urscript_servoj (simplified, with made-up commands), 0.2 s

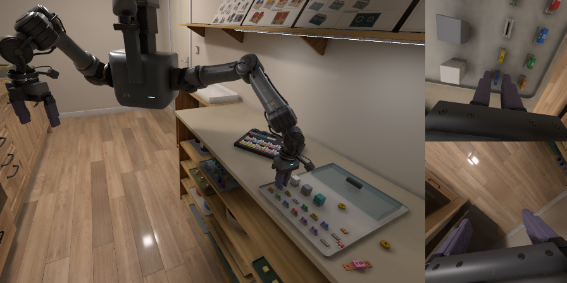R joints 136 5 -132 70 -74 55 145, 566 -113 279, 0 0 -100, 0 100 0, 94. L joints -44 120 -1 67 -51 37 -52, 409 711 28, 0 0 -100, 58 -82 0, 22. Torso joints 600. Base. Camera 1123 503 572, -88 -9 -47, -13 99 5
right: servoj([2.3726, 0.0901, -2.3100, 1.2267, -1.2998, 0.9539, 2.5289])
right: rq_move(0)
left: servoj([-0.7696, 2.0935, -0.0087, 1.1628, -0.8822, 0.6516, -0.9066])
left: rq_move(195)
set_torso([0.600])
set_base([0.000, 0.000, 0.0000])

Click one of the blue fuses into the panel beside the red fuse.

left: servoj([-0.7700, 2.0931, -0.0086, 1.1637, -0.8821, 0.6514, -0.9064])
left: rq_move(254)
